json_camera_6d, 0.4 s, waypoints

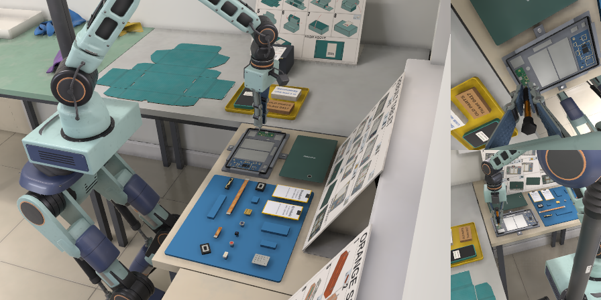R 104 -93 1525, 1 79 61, -55 51 -66, 11. Base. Camera 1642, -8 -82 -57
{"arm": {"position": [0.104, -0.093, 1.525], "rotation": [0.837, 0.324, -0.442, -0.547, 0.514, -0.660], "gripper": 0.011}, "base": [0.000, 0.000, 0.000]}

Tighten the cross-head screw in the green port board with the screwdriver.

{"arm": {"position": [0.100, -0.087, 1.525], "rotation": [0.092, 0.620, -0.779, -0.993, 0.110, -0.029], "gripper": 0.006}, "base": [0.000, 0.000, 0.000]}
